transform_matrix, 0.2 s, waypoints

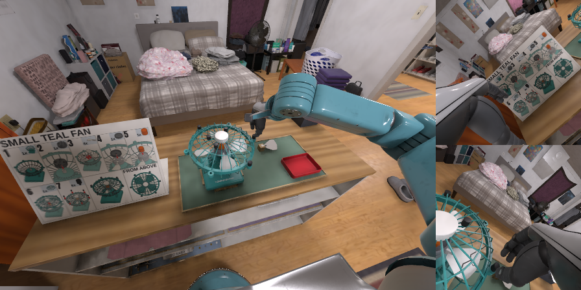R 506 -246 223, 8 -2 -100, 97 -21 8, 19, tips 15 30 125, 24 64 125, 7 64 125. L 300 427 317, 0 0 -100, -100 0 0, 96, tips 15 12 123, 21 -106 124, 4 -106 125. Base. Head -14 46. Camera 160 -20 549, 68 -17 -72, -25 -97 0
right matrix: 0.213 0.974 0.081 0.506 0.977 -0.212 -0.021 -0.246 -0.003 0.084 -0.996 0.223; gripper: 0.019; thumb: 0.015 0.030 0.125; index: 0.024 0.064 0.125; middle: 0.007 0.064 0.125
left matrix: 0.000 -1.000 0.000 0.300 -1.000 0.000 -0.001 0.427 0.001 0.000 -1.000 0.317; gripper: 0.096; thumb: 0.015 0.012 0.123; index: 0.021 -0.106 0.124; middle: 0.004 -0.106 0.125
base: 0.000 0.000 0.000
head: -0.250 0.799

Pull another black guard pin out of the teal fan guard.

right matrix: 0.214 0.973 0.082 0.506 0.977 -0.213 -0.020 -0.246 -0.002 0.085 -0.996 0.200; thumb: 0.015 0.029 0.125; middle: 0.007 0.063 0.125
left matrix: 0.000 -1.000 0.000 0.300 -1.000 0.000 0.000 0.427 0.000 0.000 -1.000 0.317
